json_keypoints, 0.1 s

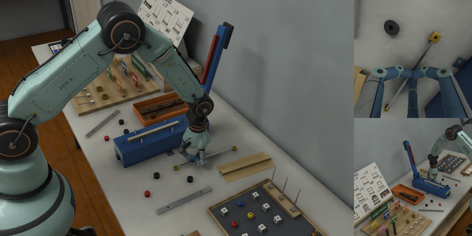R 487 -72 9, 0 0 -100, 9 100 0, 0, tips 0 -10 131, 6 3 131, -6 3 132. Base. Camera 13 -769 863, 39 68 -62, 87 -49 0
{"arm": {"points": [486.9, -72.1, 129.4, 485.8, -81.8, 9.3, 487.7, -61.9, 9.4], "thumb": [0.0, -9.6, 131.2], "index": [6.2, 2.9, 131.3], "middle": [-6.2, 3.2, 131.6]}, "base": [0.0, 0.0, 0.000]}

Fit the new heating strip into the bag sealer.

{"arm": {"points": [486.9, -71.1, 143.4, 485.7, -80.8, 23.3, 487.6, -60.9, 23.4], "thumb": [0.0, -4.9, 129.0], "index": [-0.7, -0.2, 126.1], "middle": [0.8, -0.9, 126.4]}}
